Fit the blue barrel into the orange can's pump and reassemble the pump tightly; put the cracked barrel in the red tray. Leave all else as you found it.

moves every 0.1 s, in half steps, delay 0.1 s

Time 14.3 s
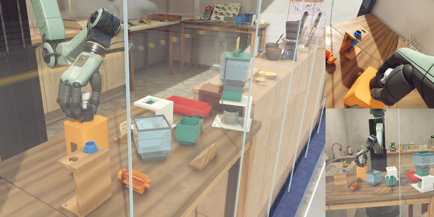C522 R448587458500600500447500415034t520530648i527583650m505583649r484578646e407564542

R500502500500464500500i499472490
R498502499500456500500t506547479
R498502499500446500500
R498502499500436500500
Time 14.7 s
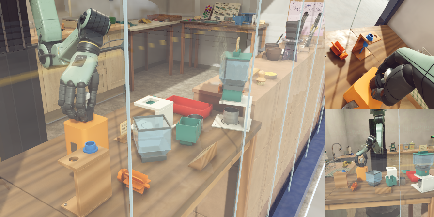C522 R448587458500600500475500403033t519530648i528583650m505583650r484578646e402566546

R498502499501430498500
R498502499501428498500
R498502499501428498500
R498502499500428500500
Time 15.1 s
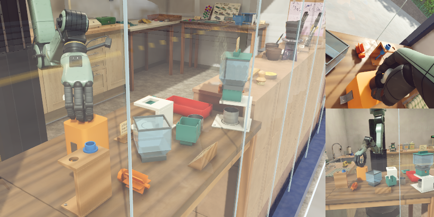C522 R448587458500600500527500404033t519530648i528583650m505583650r484578646e395568550

R500502500500430500500
R500502500501430498500
R500502500501428498500
R500502500501426498500
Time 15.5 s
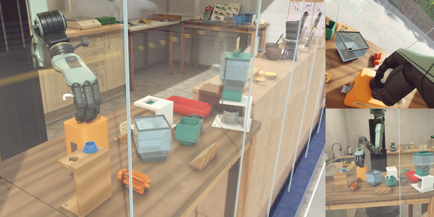C522 R448587458500600500572500431033t519531648i528583650m505583650r484578646e392568548

R501502498502422501500
R501502498502418501500
R500502500502414501500
R500502500502420501500
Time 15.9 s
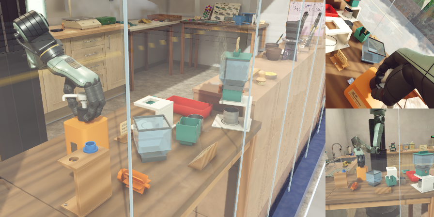C522 R448587458500600499599500483033t519531648i528583650m505583650r484578646e393565536

R500502500503430499500t507547480m501483494
R502502501503454499500
R502502501502482501500
hold
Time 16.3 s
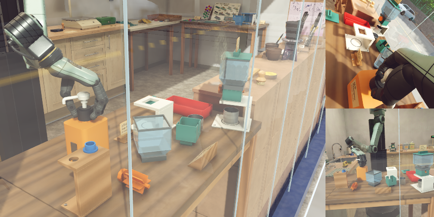C522 R447587458501600500597499526033t520530648i528583650m505583650r484578646e396560523

hold
Rt504530491i499482495m501490497
Rt501505499i500497499m500498499
Rt500499500i500501500m500501500r500501500
hold
R502502501500502500500i500501500m500501500r500502500
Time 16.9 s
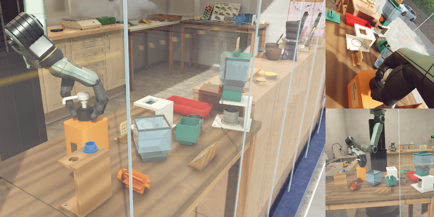C522 R447587458500600500597500526037t519528648i528584650m504584650r484578646e396559523

R502502501500508500500t500501500i500501500m500501500r500502500
R502500501500528500500t500498499i500504500m500504500r500505500
R503496499500552500500t501492500i500507500m500507500r500510500
R502496501500572500500t501491500i500508500m501507500r500511500
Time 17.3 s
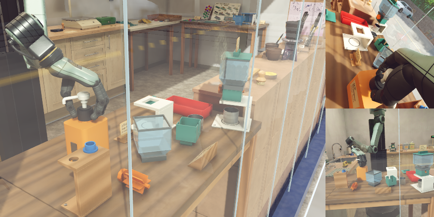C522 R448587458500600500599500516040t519527648i528586650m504586650r484581646e396560525

R501498503500582500500t500494500i499505500m501504500
R499500502500582500500t500499500i499501500m501500500
R500500500499578502500t500502500i499498500m500499500
R501500498499576502500i500498500
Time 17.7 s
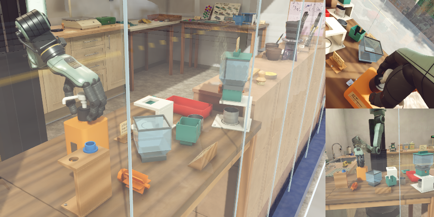C522 R448587458500600501591500460054t520519648i527593650m505592650r484592646e393566539

R501500498498576499500
R503500499498574499500
R502500501499570502500
R500500500499570502500
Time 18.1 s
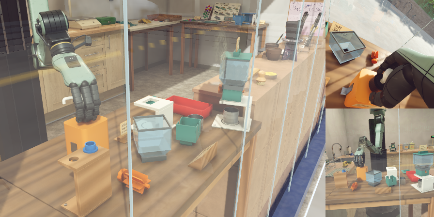C522 R448587458501600501555500416051t520521648i527591650m505591650r484592646e392568549

R500502500499570502500
R501500498499570502500
R501500498499574502500
R501500498500576500500
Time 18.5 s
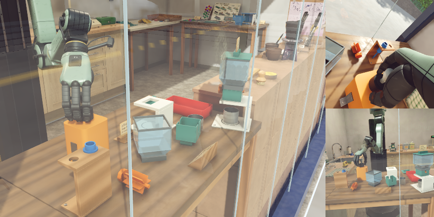C522 R448587458500600500504500400051t520521648i527591650m505591650r484592646e396568550

R502500501502578501500
R500500500502572501500
R501500498501562503500
R501500498501538503500
